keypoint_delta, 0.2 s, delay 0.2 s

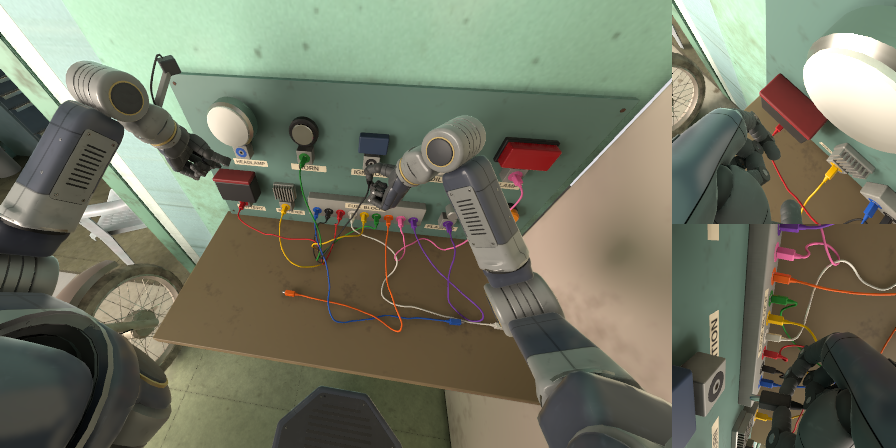R 71 369 446, -71 33 62, 33 94 -12, 2, tips 17 34 106, 19 57 109, 7 45 61, -10 44 55, -22 43 50. L -255 344 465, 66 74 14, 68 -50 -53, 25, tips 16 -19 106, 17 -75 108, 6 -44 74, -10 -40 66, -21 -40 59. Base. Camera 654, 0 76 65, 100 0 0

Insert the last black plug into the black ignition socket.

R506495532500511493497503492t502514493i502484489m500500500r500499500l500499501 L500500500497503503503498498t500500500i500500500m500500500r500500499l500500500 B500500500
